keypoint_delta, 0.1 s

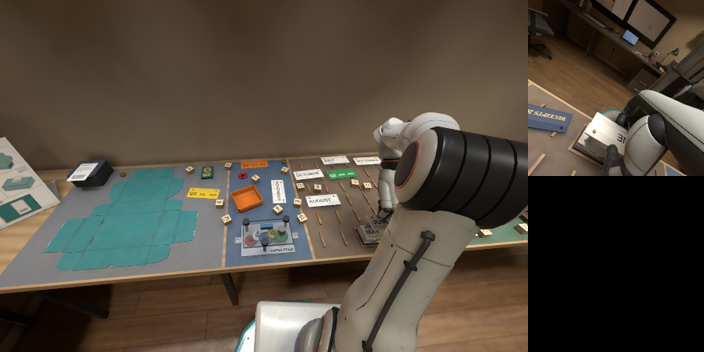R 431 574 373, 6 100 -2, 7 -2 -100, 29, tips 23 32 156, 23 102 158, 9 64 89, -14 61 79, -31 59 72. Base. Camera 1433, 0 69 72, 100 0 0

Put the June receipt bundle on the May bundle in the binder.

R501505500499500484497500514t500508497i501494498m500500500r500500500l501500500 B500500500
